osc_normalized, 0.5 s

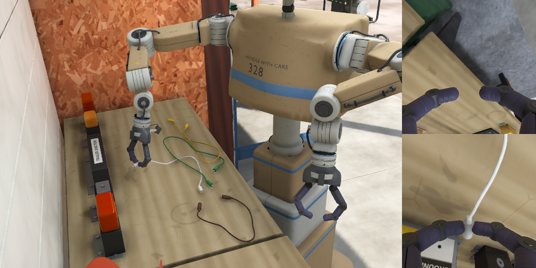R 457 -312 856, 28 1 -96, 6 100 3, 7, tips 0 -13 129, 0 11 130. L 387 342 917, 28 13 -95, -42 91 0, 24, tips 0 21 130, 0 -20 131. Base. Camera 1160 724 1631, -62 -63 -48, -69 73 -6

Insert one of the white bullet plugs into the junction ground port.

[0.158, -0.143, -0.083, 0.061, -0.110, -0.513, 1.00, 0.000, 0.000, 0.000, 0.000, 0.000, 0.000, 0.000, 0.000, 0.000, 0.000, 0.000, 0.000, 0.62, 0.000, 0.000, 0.000, 0.000, 0.000, 0.000, 0.000, 0.000, 0.000]
